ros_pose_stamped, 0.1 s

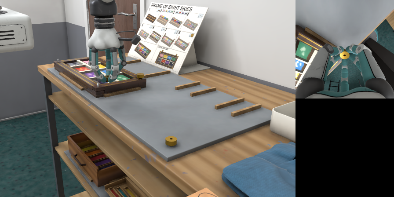R 390 -19 92, 0 -1 -100, -96 28 -1, 20, tips 0 -18 146, 18 -6 146, 11 14 146, -11 14 146, -18 -6 146. Base. Camera -13 -855 369, 51 78 -36, 83 -55 0
pose: {position: {x: 0.3902, y: -0.0191, z: 0.0922}, orientation: {x: 0.600, y: -0.800, z: 0.006, w: 0.003}}
gripper: {position: 0.0200}
thumb: {thumb_x: 0.0000, thumb_y: -0.0181, thumb_z: 0.1465}
index: {index_x: 0.0178, index_y: -0.0056, index_z: 0.1463}
middle: {middle_x: 0.0106, middle_y: 0.0142, middle_z: 0.1463}
ring: {ring_x: -0.0111, ring_y: 0.0144, ring_z: 0.1457}
little: {little_x: -0.0179, little_y: -0.0059, little_z: 0.1465}
base: {forward: 0.0000, left: 0.0000, turn_left: 0.000}

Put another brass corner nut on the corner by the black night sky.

pose: {position: {x: 0.3837, y: 0.0297, z: 0.0894}, orientation: {x: 0.661, y: -0.751, z: 0.003, w: 0.001}}
gripper: {position: 0.0055}
thumb: {thumb_x: 0.0000, thumb_y: -0.0081, thumb_z: 0.1414}
index: {index_x: 0.0046, index_y: -0.0019, index_z: 0.1390}
middle: {middle_x: 0.0024, middle_y: 0.0034, middle_z: 0.1394}
ring: {ring_x: -0.0037, ring_y: 0.0047, ring_z: 0.1390}
little: {little_x: -0.0039, little_y: -0.0036, little_z: 0.1394}
